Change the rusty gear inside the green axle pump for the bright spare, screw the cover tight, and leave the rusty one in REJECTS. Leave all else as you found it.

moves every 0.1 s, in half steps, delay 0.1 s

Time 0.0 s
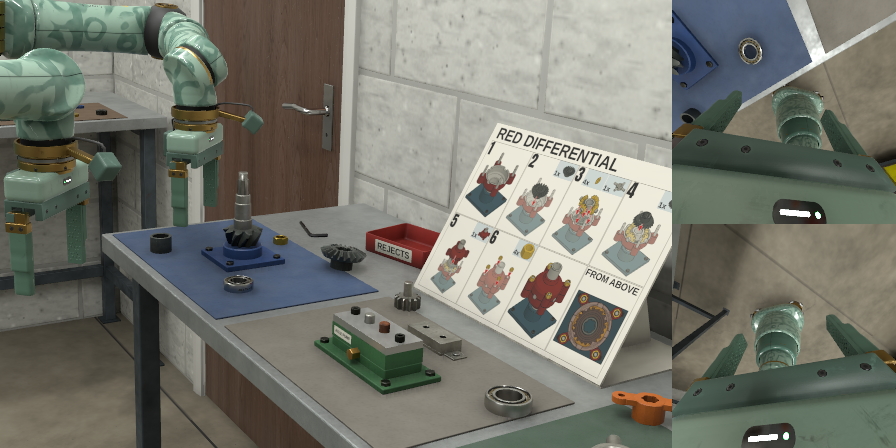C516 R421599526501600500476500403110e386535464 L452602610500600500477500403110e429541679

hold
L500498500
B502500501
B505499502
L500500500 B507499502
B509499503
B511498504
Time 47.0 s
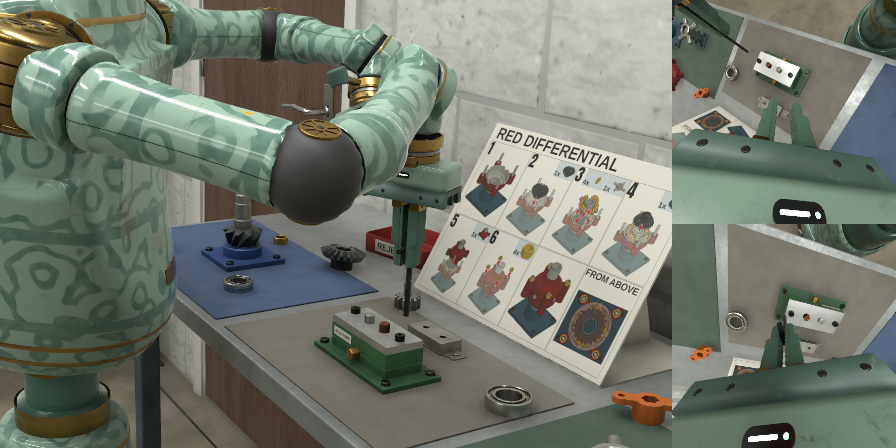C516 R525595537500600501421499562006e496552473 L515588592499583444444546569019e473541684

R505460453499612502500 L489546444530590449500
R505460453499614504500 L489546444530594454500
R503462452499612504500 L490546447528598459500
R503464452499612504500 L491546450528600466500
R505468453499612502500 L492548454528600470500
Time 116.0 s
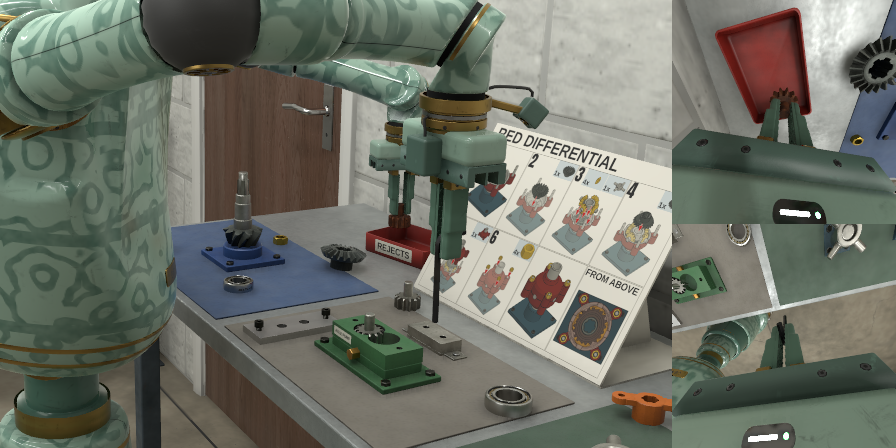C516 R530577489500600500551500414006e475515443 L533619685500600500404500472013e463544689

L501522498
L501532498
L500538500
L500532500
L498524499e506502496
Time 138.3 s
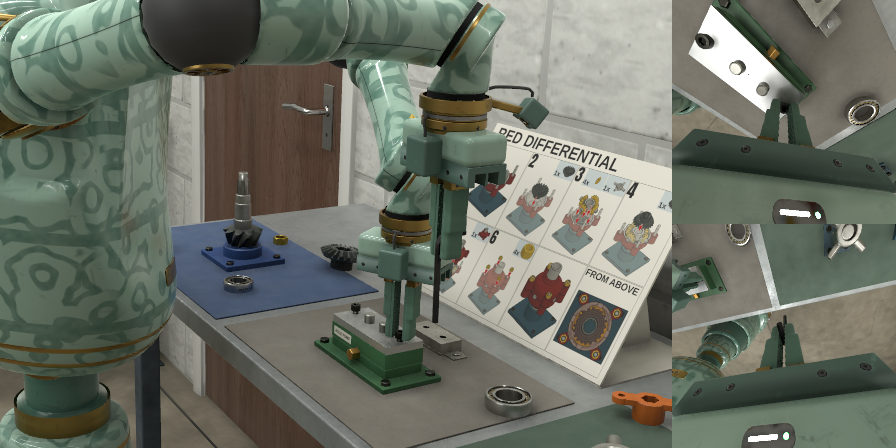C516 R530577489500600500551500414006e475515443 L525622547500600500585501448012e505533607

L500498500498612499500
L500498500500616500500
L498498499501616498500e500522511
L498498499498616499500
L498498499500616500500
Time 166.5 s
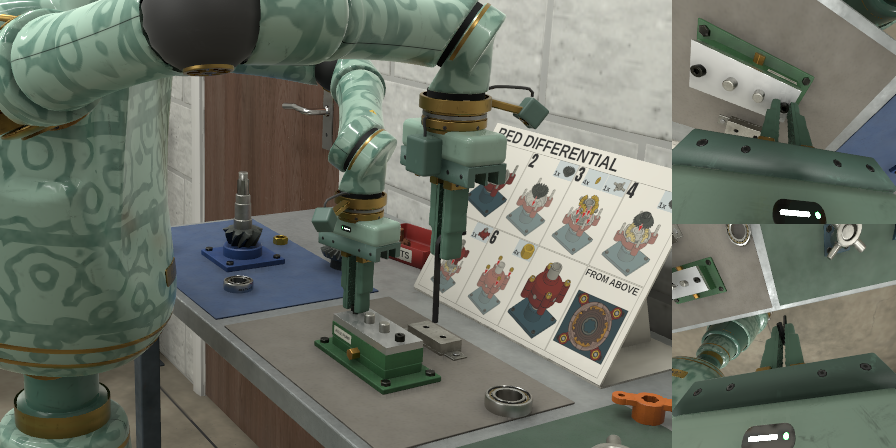C516 R530577489500600500551500414006e475515443 L511622570500600500441500580012e503547639

L498498499498616499500
L498498499498616499500
L500498500498616499500
L500498500498616499500
L500498500498616499500
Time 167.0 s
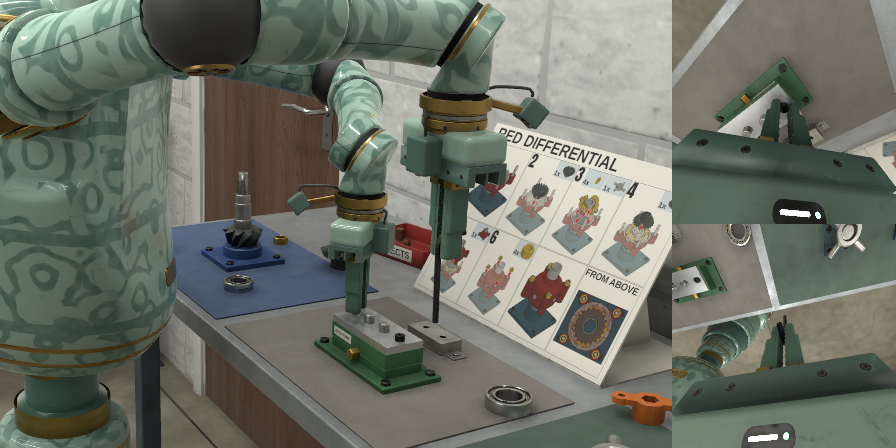C516 R530577489500600500551500414006e475515443 L511622570499600500545500589012e502552640

L500498500501616498500
L500498500501614498500
L500498500498608499500
L500498500498568499500
L500498500500524500500
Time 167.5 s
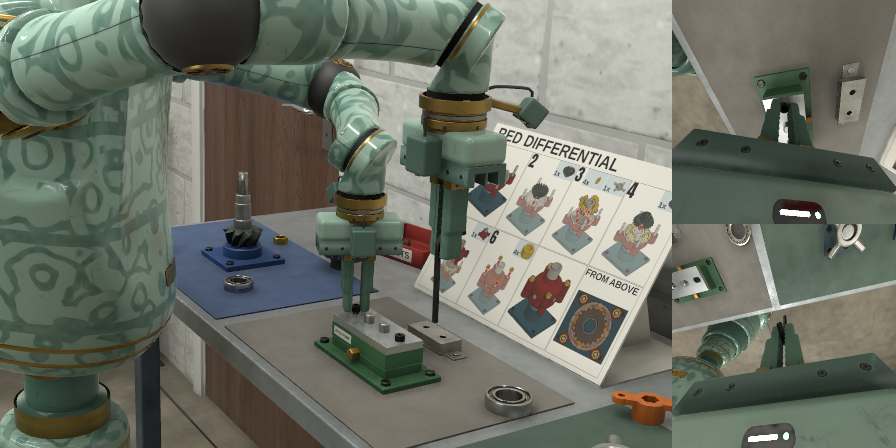C516 R530577489500600500551500414006e475515443 L511622570500600500600500504012e501557640

hold
hold
L500498500500452500510
L500498500500404500507
L498500499500388500500
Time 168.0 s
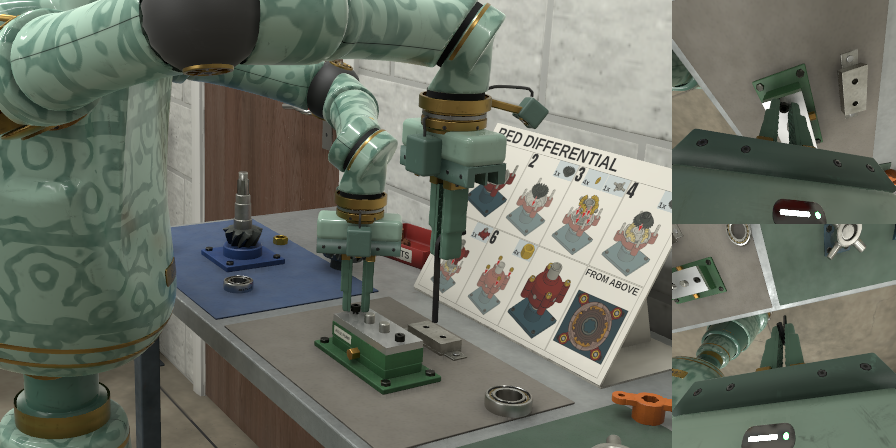C516 R530577489500600500551500414006e475515443 L511622570500600500600500506023e501557640

L498500499500388500500
L498500499500388500500
L499500502500386500500
L497498501500386500500
L498498499499386502500
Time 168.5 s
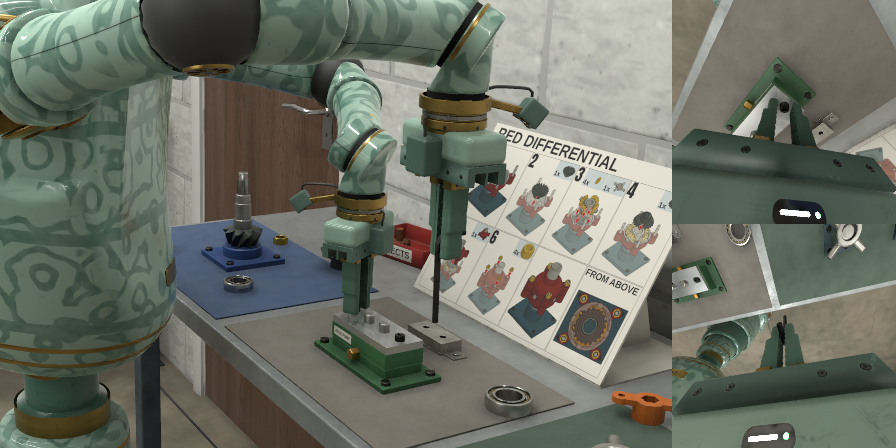C516 R530577489500600500551500414006e475515443 L511622570500600500543500591019e502552640

L498500499499386502500
L500500500502388501500
L499498502502388501500
L500498500500388500500
L498500499500386500500
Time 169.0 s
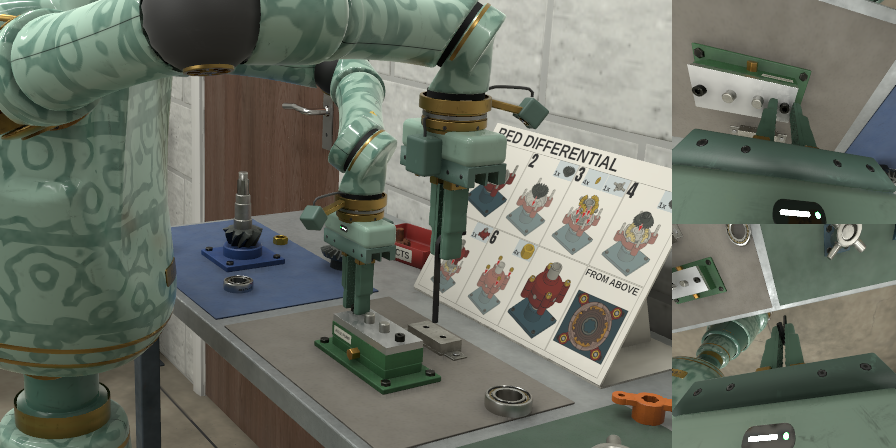C516 R530577489500600500551500414006e475515443 L511622570500600500441500581019e503547639

L498498499500386500500
L499498502500386500500
L499498502500386500500
L498500499499388502500
L500500500499386502500
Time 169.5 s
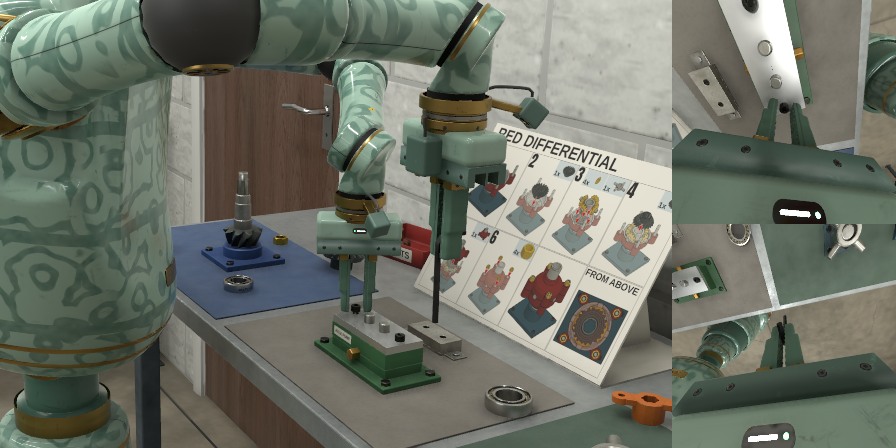C516 R530577489500600500551500414006e475515443 L511622570501600500401501487019e504542637

L500500500500386500500
L498498499500386500500
L497498501500386500500
L499498502500388500500
L499500502499386502500
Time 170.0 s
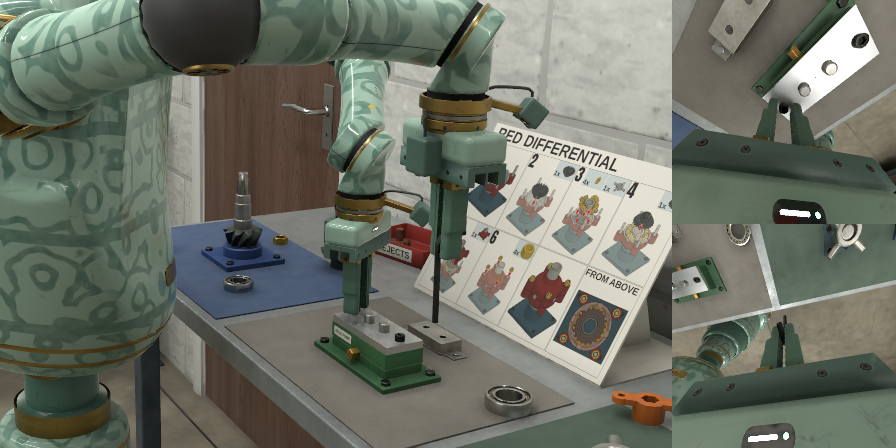C516 R530577489500600500551500414006e475515443 L511622570501600500464500407019e505536635

L498500499499386502500
L498498499500386500500
L500498500502394501490
L500498500500434500500
hold
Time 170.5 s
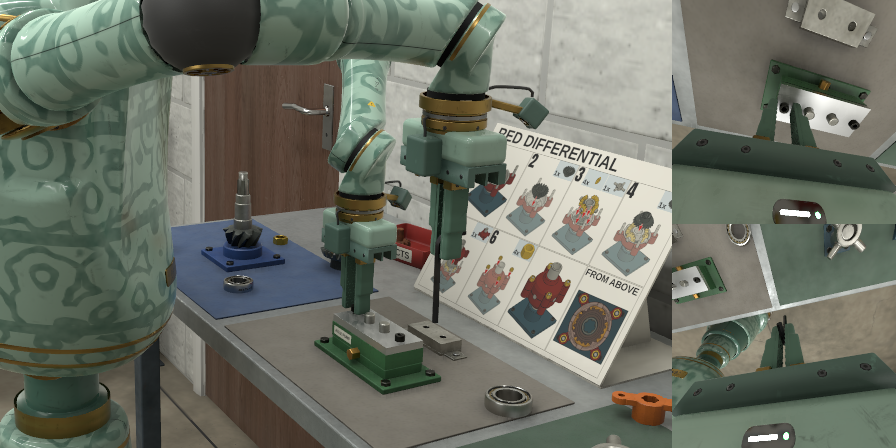C516 R530577489500600500551500414006e475515443 L511622570500600500563500422019e505530631

hold
hold
L500500500500500500496
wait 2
L500500500500550500500
L500500500500598500500
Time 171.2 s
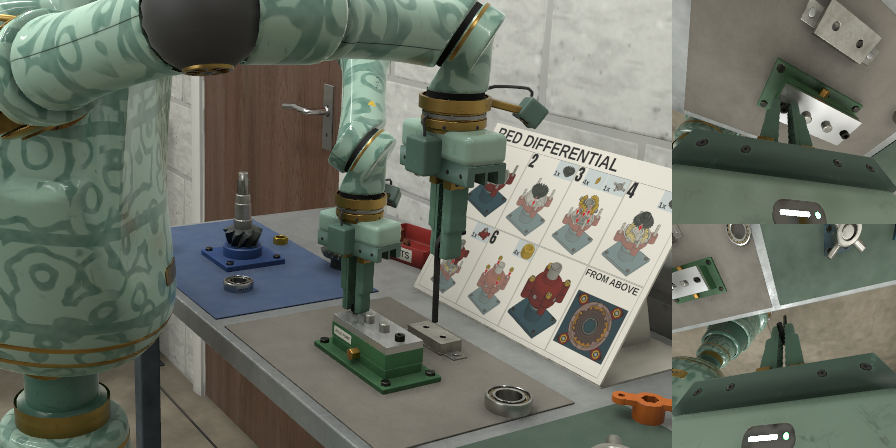C516 R530577489500600500551500414006e475515443 L511622570500600500571500429013e505529631

L498500499500616500500
L498500499500614500500
L498500499500616500500
L498500499498616499500
L498500499498616499500
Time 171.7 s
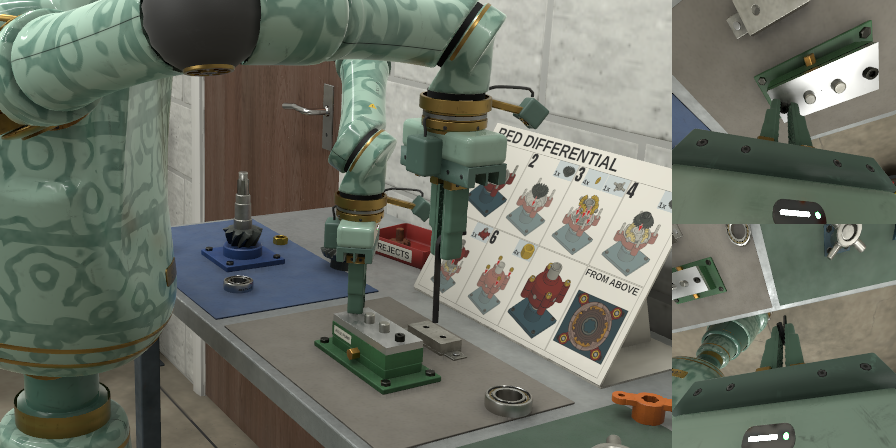C516 R530577489500600500551500414006e475515443 L511622570500600501477501403012e505535634

L500500500500616500500
L500500500500616500500
L500500500500616500500
L500500500500616500500
L500500500500616500500
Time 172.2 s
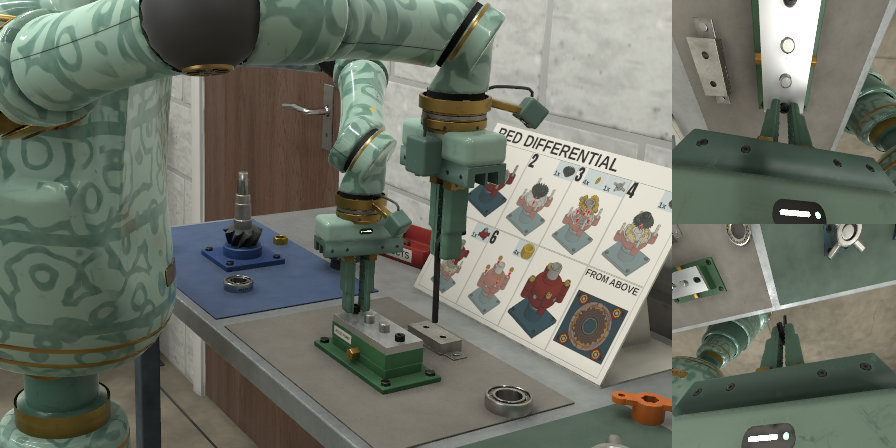C516 R530577489500600500551500414006e475515443 L511622570500600500403500476012e504541637

L500500500498616499500
L500500500498616499500
L500500500499616497500
L500500500499616497500
L500500500500616500500
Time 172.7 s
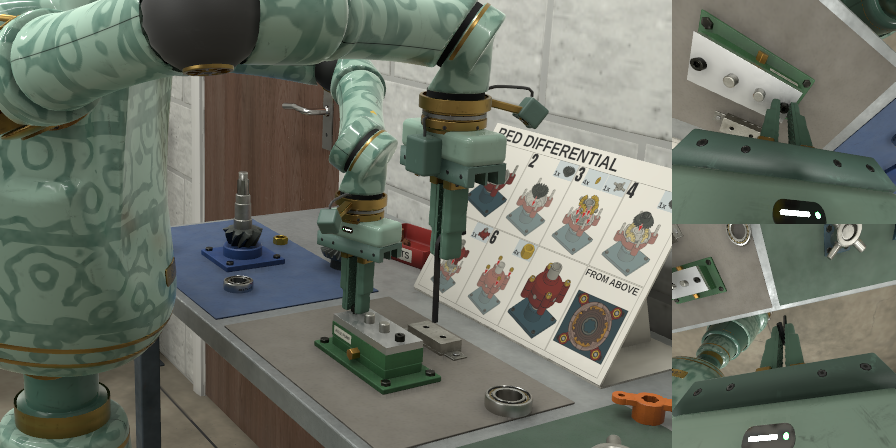C516 R530577489500600500551500414006e475515443 L511622570500600500434500575012e503547639

L500498500500618500500
L500498500499616497500
L500498500499616497500
L500500500498616499500
L500498500500616500500
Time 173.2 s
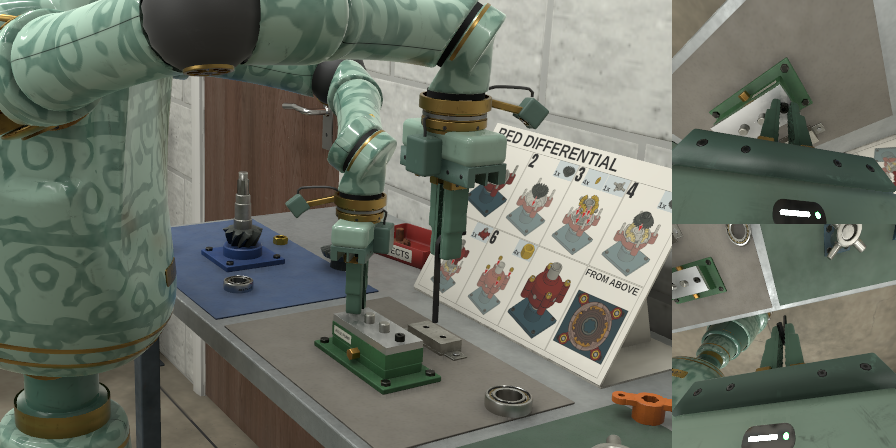C516 R530577489500600500551500414006e475515443 L511622570500600500537500593012e502552640

L500498500500616500500
L500498500500616500500
L500498500498616499500
L500498500498608499500
L500498500500566500500
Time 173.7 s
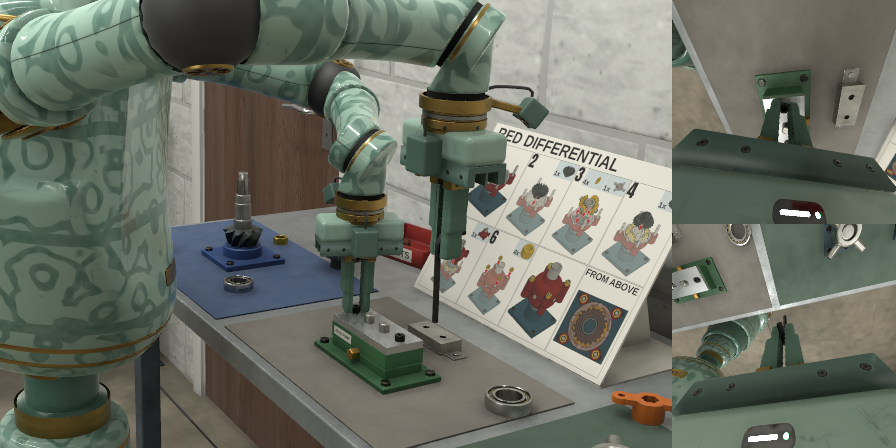C516 R530577489500600500551500414006e475515443 L511622570500600500600500509012e501557640

L500498500500524500500
hold
hold
L500498500500452500510
L500498500500404500507
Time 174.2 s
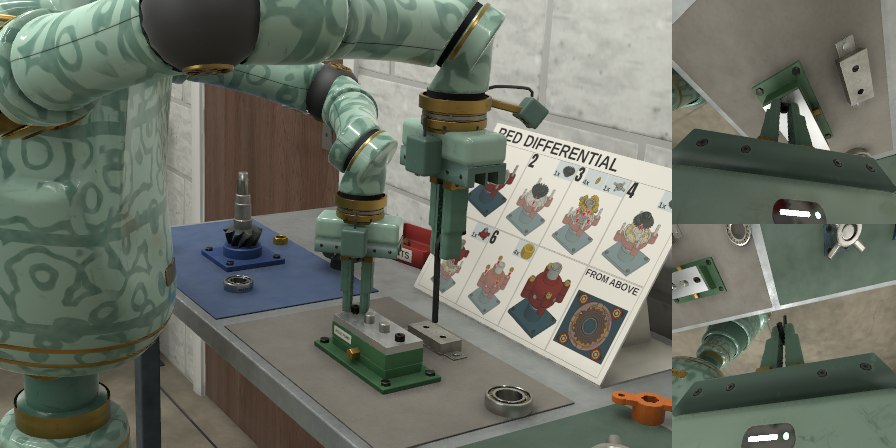C516 R530577489500600500551500414006e475515443 L511622570500600500598501479012e500559641

L500498500500386500500
L498500499500388500500
L498500499502388501500
L498500499502388501500
L498500499500388500500
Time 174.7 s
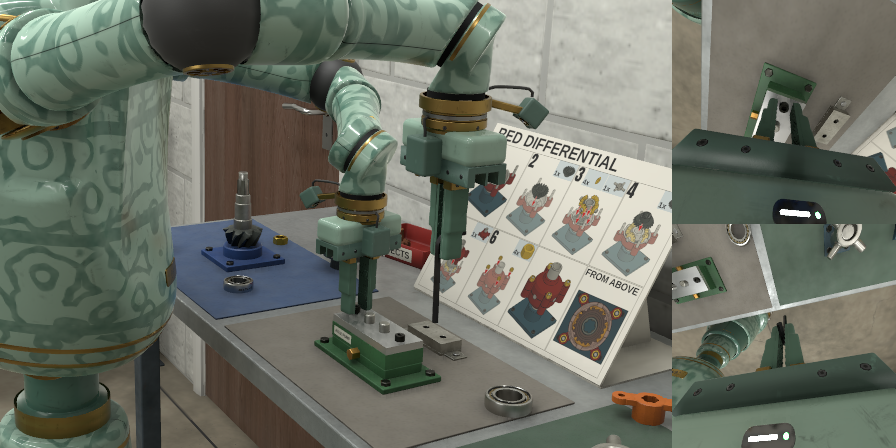C516 R530577489500600500551500414006e475515443 L511622570500600500571500571019e502554640

L497500501500388500500
L499498502500388500500
L500498500500386500500
L500498500500386500500
L498500499500388500500
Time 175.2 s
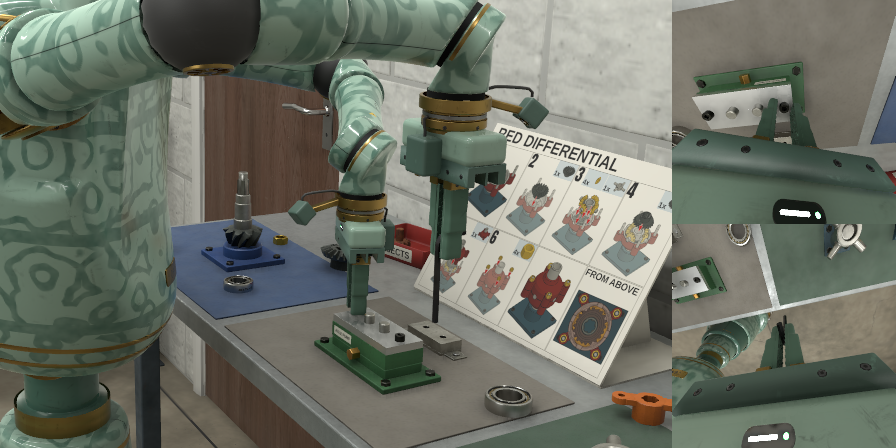C516 R530577489500600500551500414006e475515443 L511622570500600500472500596019e503549639

L498498499500388500500
L497498501499386502500
L499500502499386502500
L500500500500388500500
L500498500502388501500
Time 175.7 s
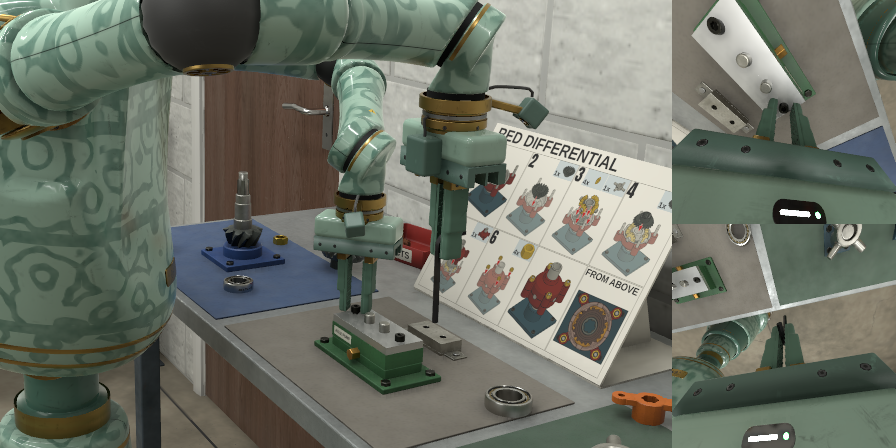C516 R530577489500600500551500414006e475515443 L511622570500600499402500522019e504544638

L498498499502388501500
L500500500500388500500
L499500502500388500500
L499498502500386500500
L498498499500388500500
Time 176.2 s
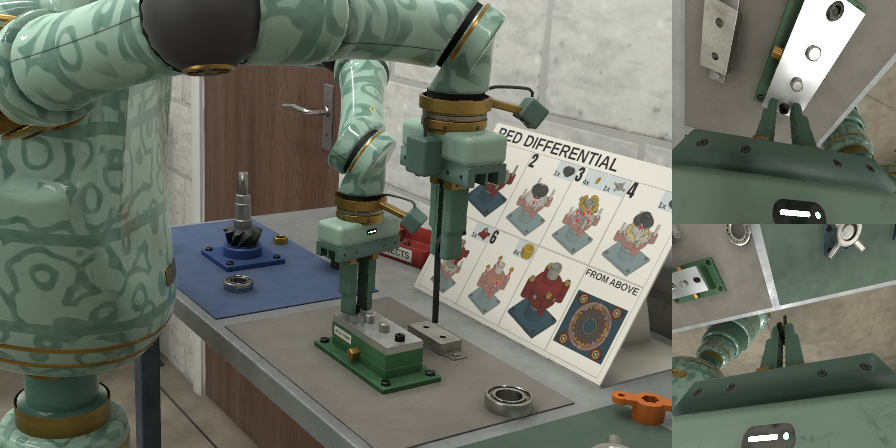C516 R530577489500600500551500414006e475515443 L511622570500600500434501425019e505538635

L498498499500388500500
L498500499500388500500
L497500501500388500500
L499498502500394500489
L500498500500434500500
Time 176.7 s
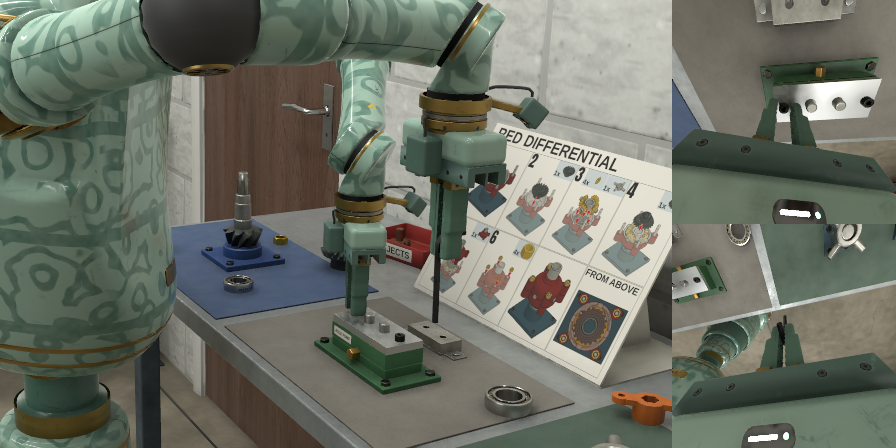C516 R530577489500600500551500414006e475515443 L511622570500600501533501406019e505532632

hold
hold
hold
hold
L500500500498550499500
L500500500498600499500
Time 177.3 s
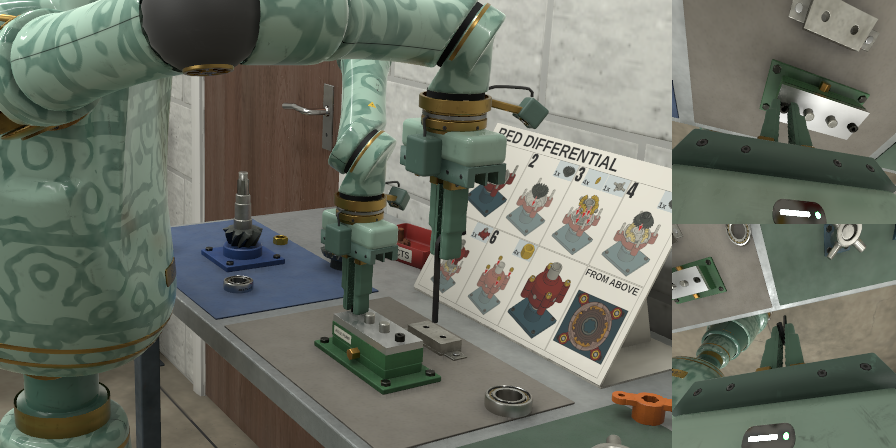C516 R530577489500600500551500414006e475515443 L511622570500600501559501419012e505530631

L500500500500618500500
L500500500500618500500
L500500500500618500500
L500500500500618500500
L500498500498618499500
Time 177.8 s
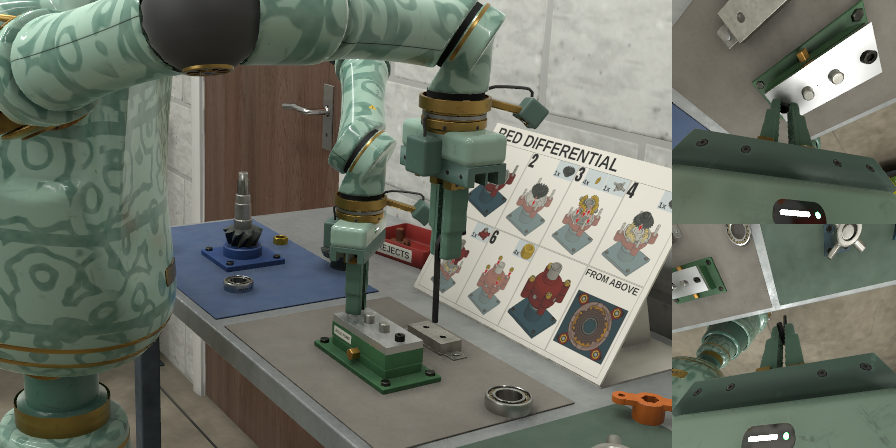C516 R530577489500600500551500414006e475515443 L511622570500600500460500408012e505537635

L500498500498618499500
L500498500500620500500
L500498500501620498500
L500498500499618497500
L500498500498618499500
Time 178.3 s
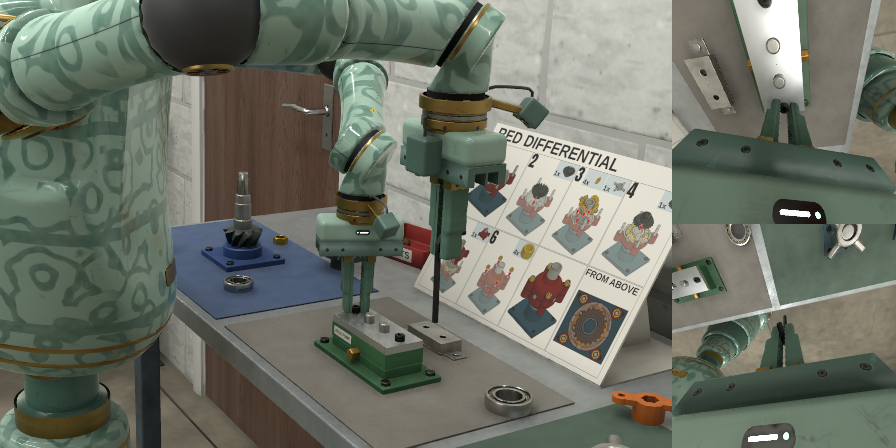C516 R530577489500600500551500414006e475515443 L511622570500600500400500496012e504543637

L500498500500618500500
L500498500501620498500
L500498500499620497500
L500498500498618499500
L500498500500618500500
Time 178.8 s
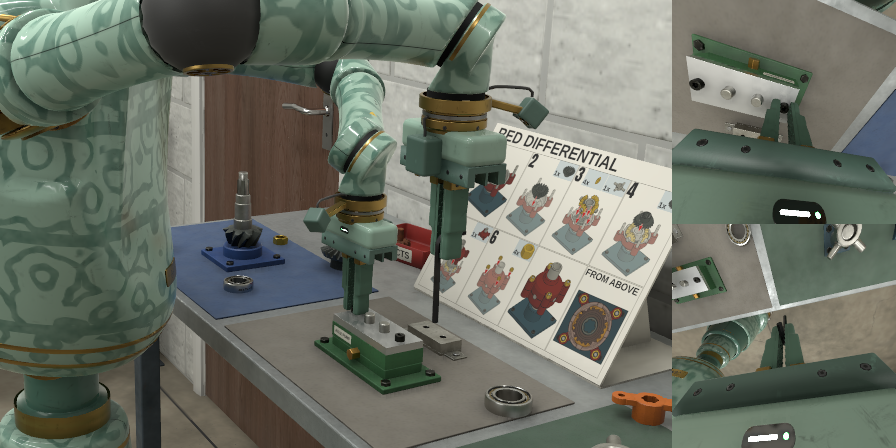C516 R530577489500600500551500414006e475515443 L511623570500600500453500588012e503548639

L500498500500620500500
L500498500498620499500
L500498500498618499500
L500498500499618497500
L500498500499620497500
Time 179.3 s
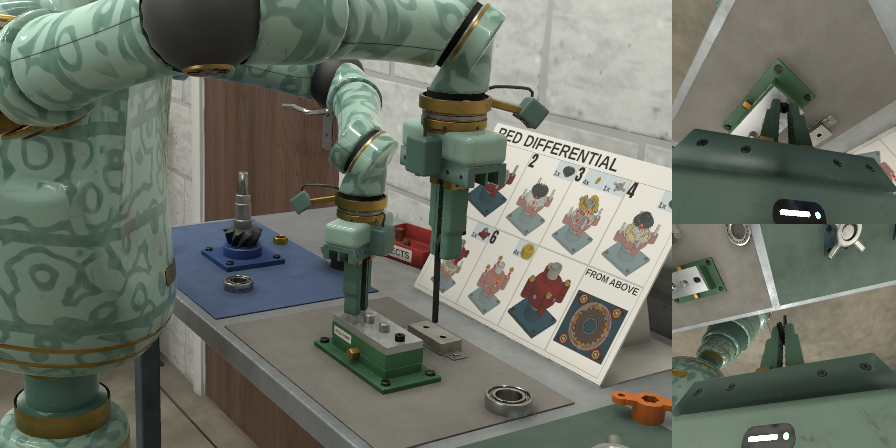C516 R530577489500600500551500414006e475515443 L511623570499600500559500581012e502554640

L500498500500620500500
L500498500500612500500
L500498500500570500500
L500498500500524500500
hold
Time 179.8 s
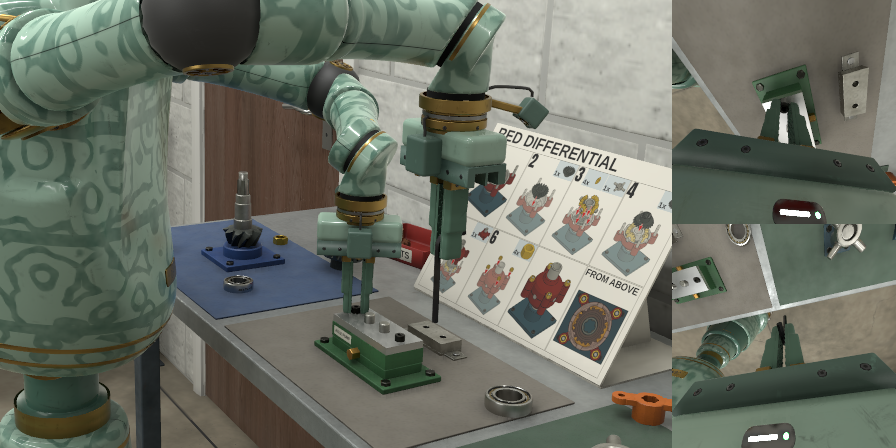C516 R530577489500600500551500414006e475515443 L511623570499600500600501497012e501558640

hold
L500498500500452500510
L500498500500406500507
L500498500500388500500
L500498500500388500500
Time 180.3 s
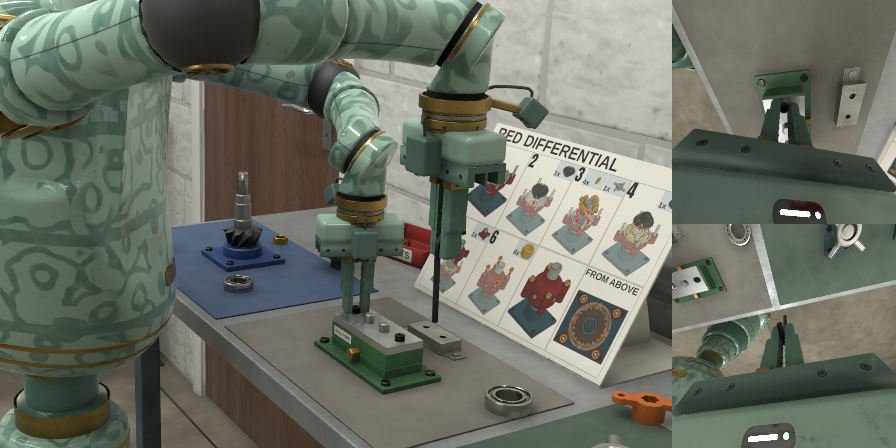C516 R530577489500600500551500414006e475515443 L511623570499600500596501528012e501556640

L500500500500388500500
L498500499500388500500
L498500499502390501500
L497500501502390501500
L497498501500392500500
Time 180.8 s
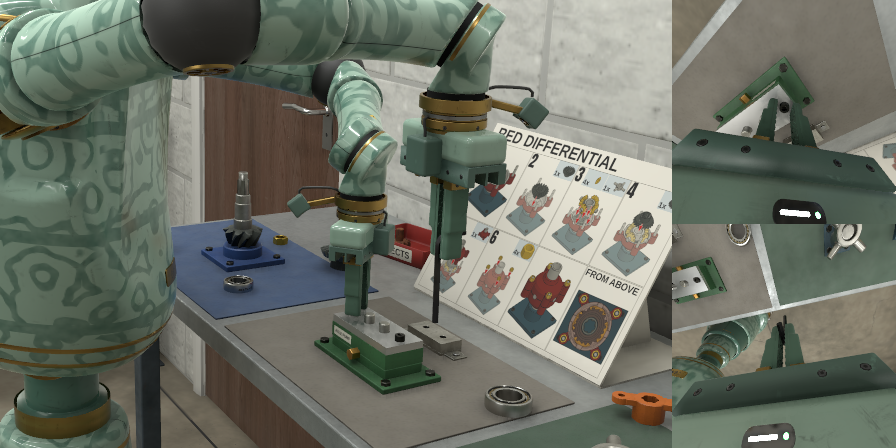C516 R530577489500600500551500414006e475515443 L511623570500600500524500597019e502552640

L498498499500390500500
L498500499500390500500
L500498500500390500500
L500498500499392502500
L500500500499390502500
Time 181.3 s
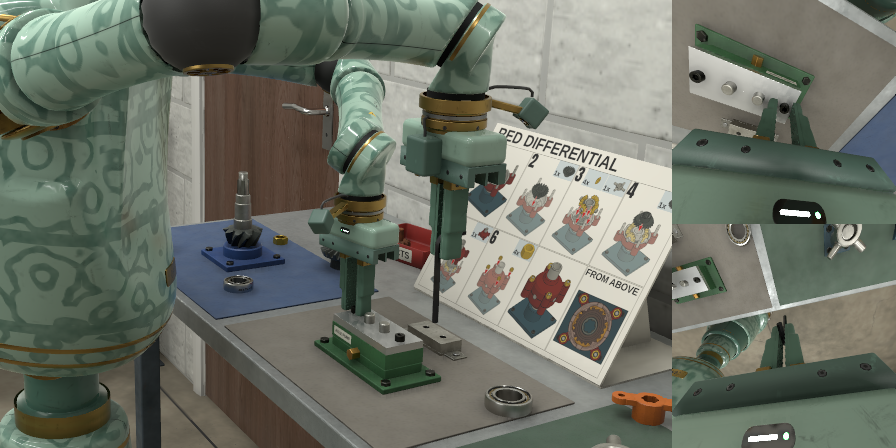C516 R530577489500600500551500414006e475515443 L511623570500600500429500570019e503547639

L497500501502390501500
L497498501502392501500
L500498500500390500500
L500500500500390500500
L498500499500390500500
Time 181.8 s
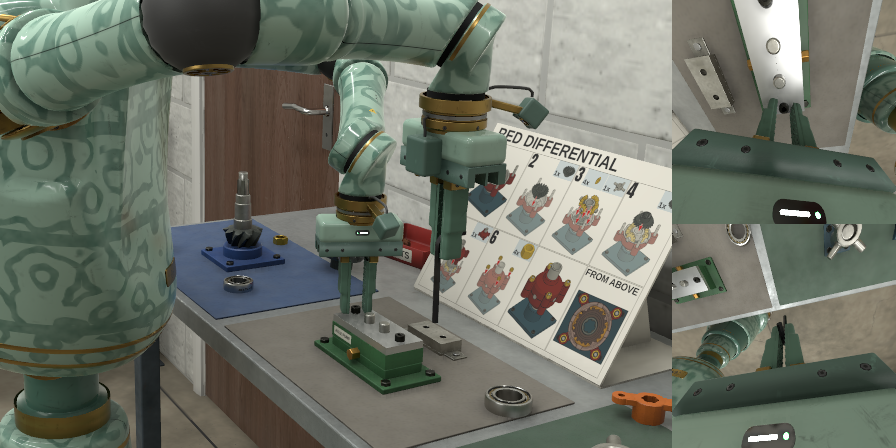C516 R530577489500600500551500414006e475515443 L511623570500600500403500474019e504541637

L497498501500390500500
L499498502500390500500
L500500500500392500500
L500500500500390500500
L498498499500390500500
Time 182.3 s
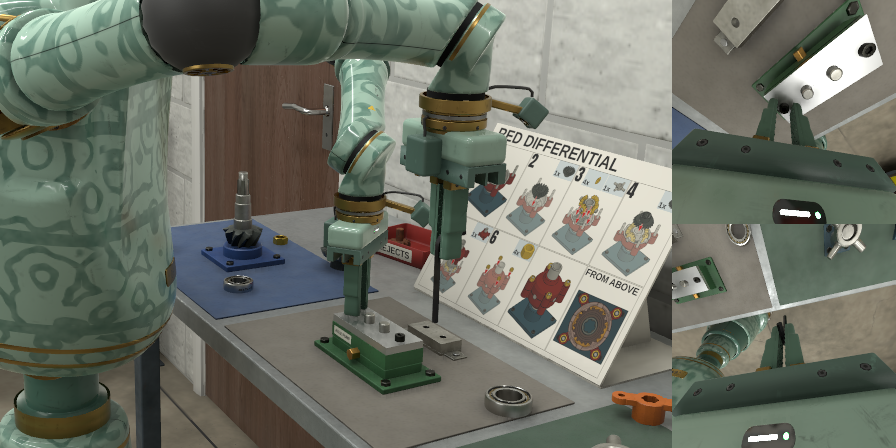C516 R530577489500600500551500414006e475515443 L511623570500600500473500404019e505536634

L497498501499390502500
L499498502500398500500
L500500500500438500500
L498500499500478500500
hold
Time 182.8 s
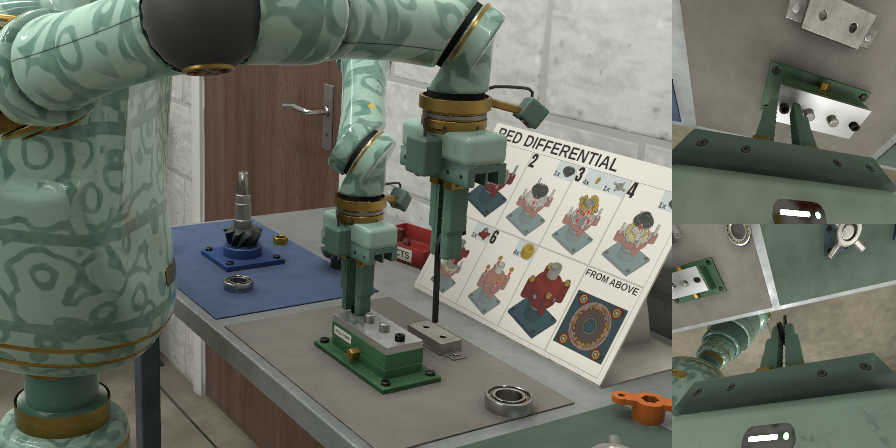C516 R530577489500600500551500414006e475515443 L511623570500600500558500419019e505531632

L500498500500500500489
hold
hold
hold
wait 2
L498498499500550500500
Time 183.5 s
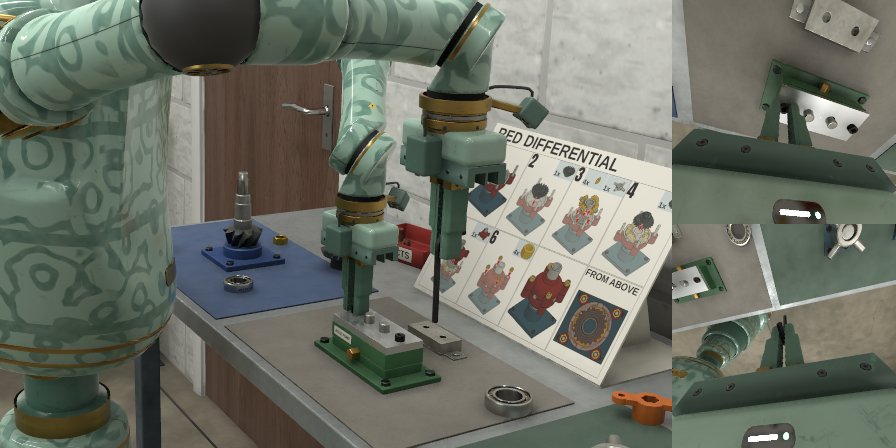C516 R530577489500600500551500414006e475515443 L511623570500600500560500420012e505531631

L498498499498600499500
L498498499498620499500
L498498499500620500500
L498498499500620500500
L500498500500618500500
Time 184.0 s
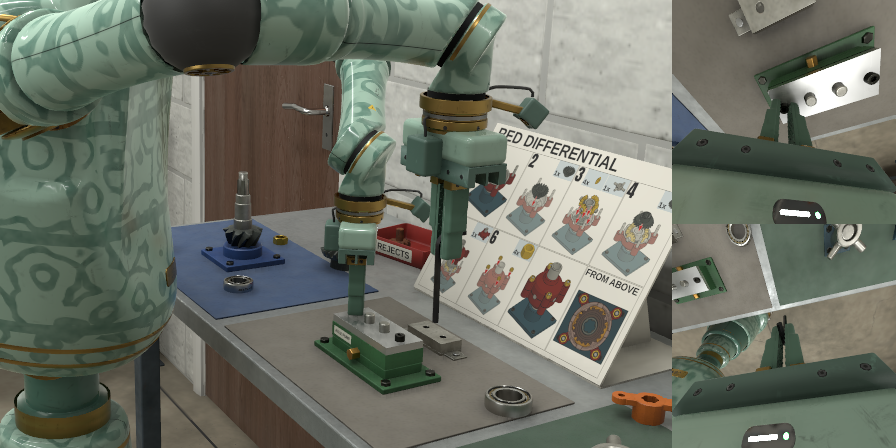C516 R530577489500600500551500414006e475515443 L511623570500600500482500402012e505536634

L500498500500620500500
L500498500500620500500
L500498500498618499500
L500498500498618499500
L500498500501620498500
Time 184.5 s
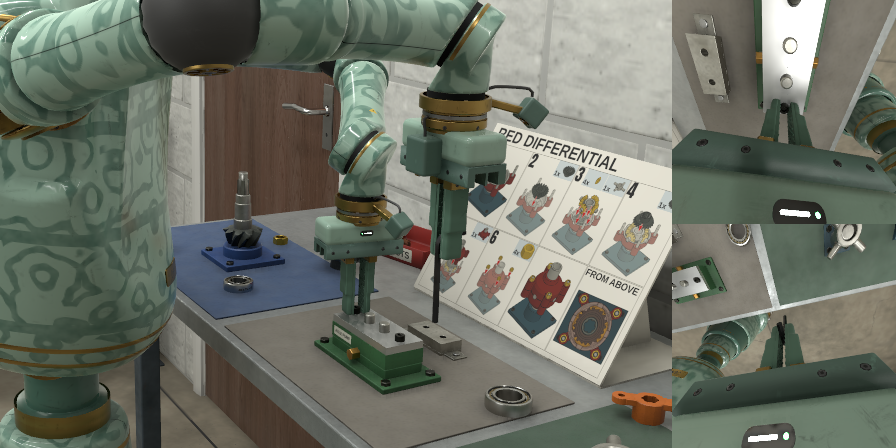C516 R530577489500600500551500414006e475515443 L511623570500600500404500473012e504542637

L500498500501618498500
L500498500498618499500
L500498500498620499500
L500498500501620498500
L500498500501620498500
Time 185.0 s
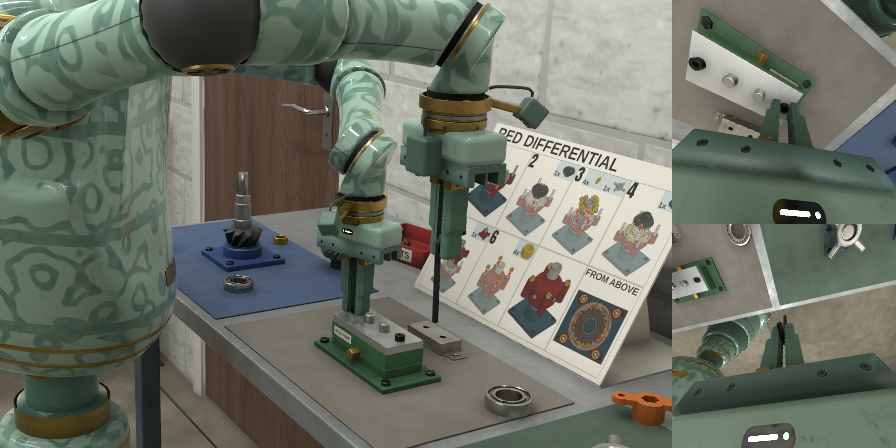C516 R530577489500600500551500414006e475515443 L511623570499600500434500575012e503547639

L500498500498618499500
L500498500498618499500
L500498500500618500500
L500498500500618500500
L500498500498618499500
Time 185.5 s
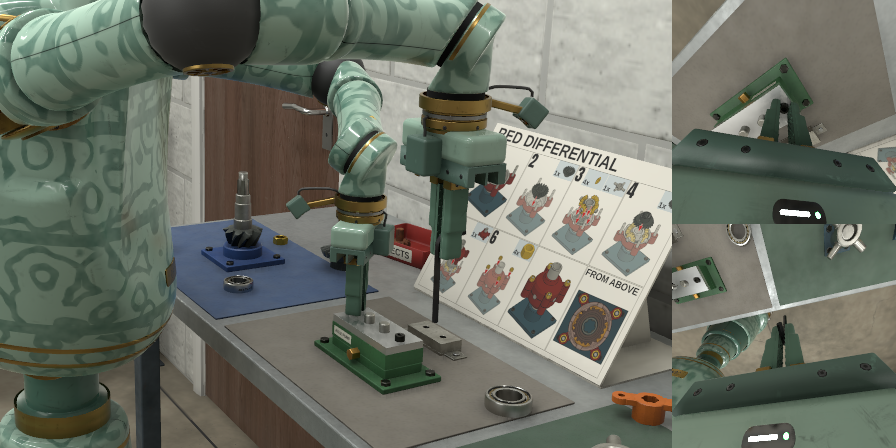C516 R530577489500600500551500414006e475515443 L511623570499600500540500592012e502553640

L501498498498618499500
L501498498499618497500
L501498498499612497500
L500498500500570500500
L500498500500524500500
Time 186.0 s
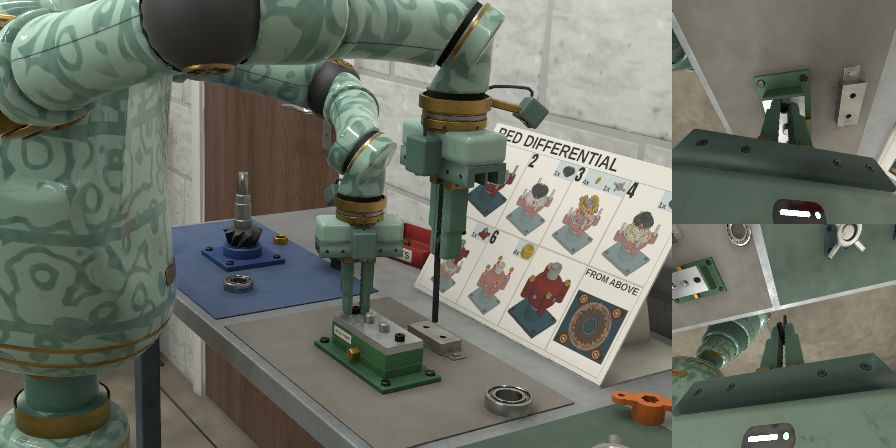C516 R530577489500600500551500414006e475515443 L511623570500600500600500507012e501558640

hold
hold
R498500512500484500500 L501498498500500500510
R495504526500462500500 L501496498500500500507
R493508547500434500500 L497486501
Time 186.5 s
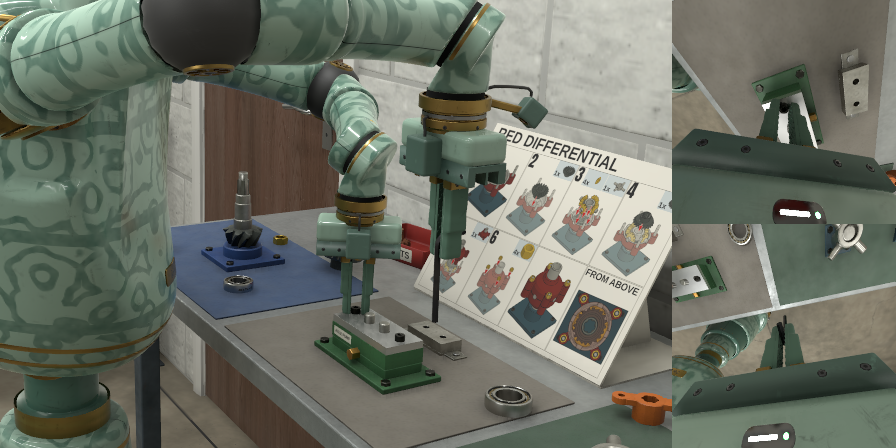C516 R530578490500600500555500416006e475515444 L511623570500600501600500496023e501558640

R489510564501410498500 L499472504498494499503
R487512574501398498500 L500460511491472501500
R487512574501396498500 L502454522484444503500
R489512575501394498500 L503452531478420507500
R488512577501394498500 L506450536474404512500
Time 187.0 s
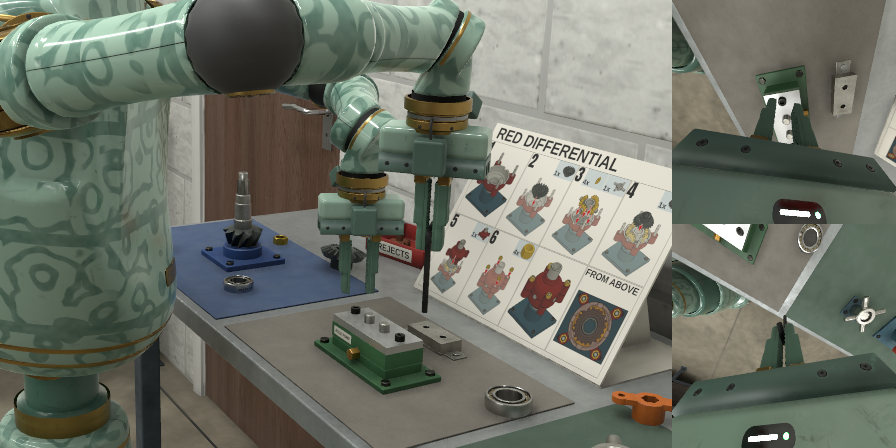C516 R528581506501600500599499483006e483521450 L512615572500600494598501517022e500553646

R486514576501394498500 L505452538473398520500
R486514576501392498500 L504450540471396525500
R489512575501394498500 L504450540472398530500
R489512573501396498500 L506452541474402535500
R488514570501394498500 L506450541474404541500
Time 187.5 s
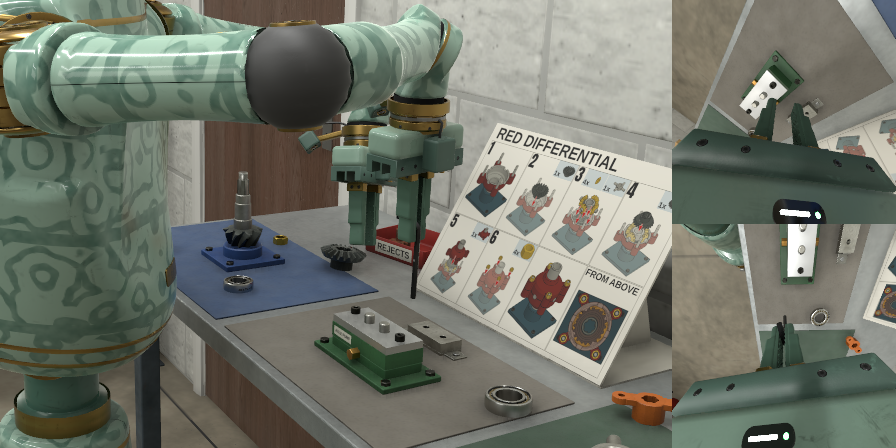C516 R525584527501600500567499575006e493530462 L513601583500595468541529586022e489547668

R487518568501392496500 L506450541472406545500
R491530552501396496500 L505452543473408550500
R494542532501402498500 L505452543472410556500
R497540514501424498500 L507450543473414560500
R499530504501450498500 L507450543471418564500
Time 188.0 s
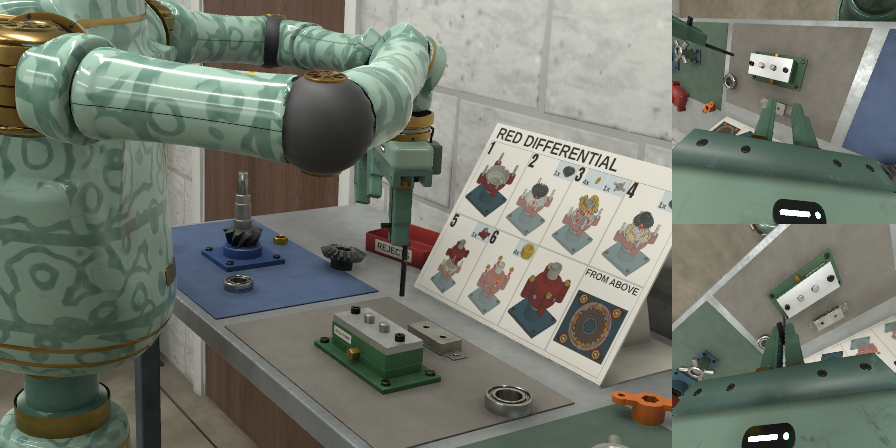C516 R523592543501600501475499597006e498543475 L515588594500583444446547570022e473543683

R498516499501476498500 L505452543472424569500
L506454541475432567500
L505464532479448554500
R501498498 L503478520487466536500
L501490509494484517500
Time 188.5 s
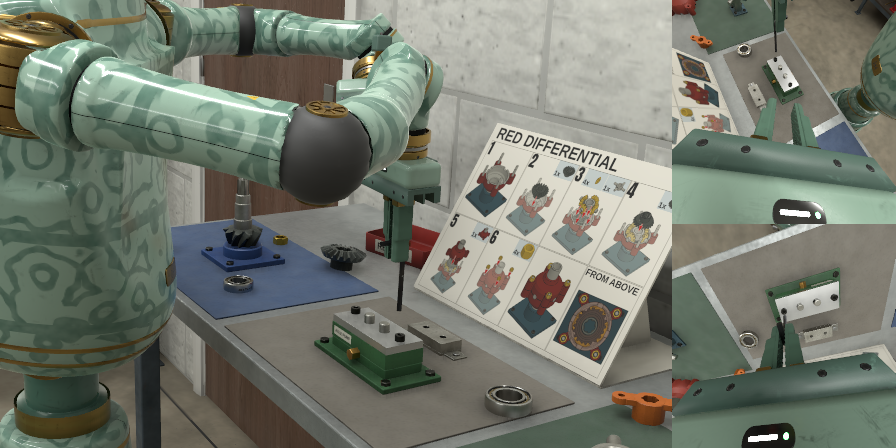C516 R523596543501600501454499589006e498548475 L517576605500566425401508507022e460540691

L499496502498496506500
hold
hold
hold
R499512502
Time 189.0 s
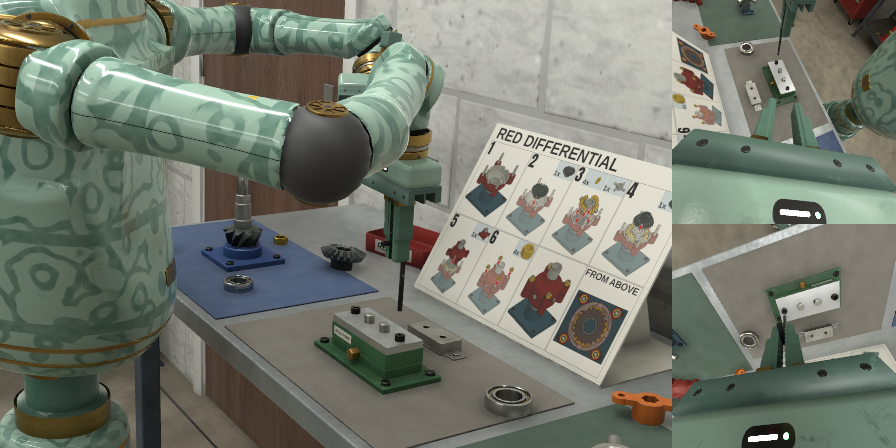C516 R523596543501600501454499589006e498548475 L517574607501564423400500499022e459540691

R499526502
R500534500
R500532500501500498500
R500522500
R500510500
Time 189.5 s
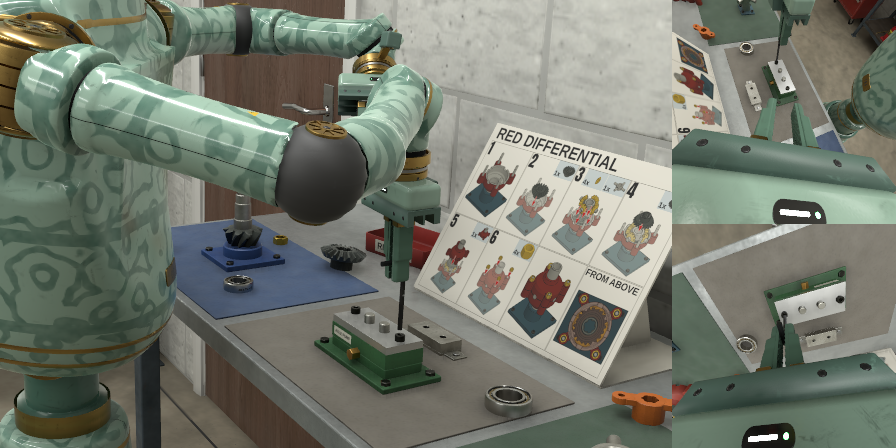C516 R523603543502600501454500589006e497553475 L517575606500564423400500500022e459540691

R500504500
R497504501
R497506501
R498506499
hold
